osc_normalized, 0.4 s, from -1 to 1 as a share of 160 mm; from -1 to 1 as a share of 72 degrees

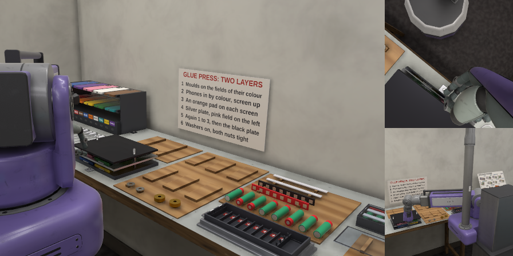R 421 426 887, 81 0 -58, -58 0 -81, 5, tips 17 54 115, 23 73 123, 6 73 123, -9 28 65, -17 31 57. Base. Camera -128 -519 1237, 71 65 -27, 68 -73 2

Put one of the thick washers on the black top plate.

[-0.004, 0.000, 0.003, 0.000, 0.000, 0.000, 0.03, -0.004, -0.165, 0.028, 0.007, 0.043, 0.001, 0.000, 0.038, 0.000, -0.002, 0.012, 0.044, -0.002, 0.005, 0.063, 0.000, 0.000, 0.000]
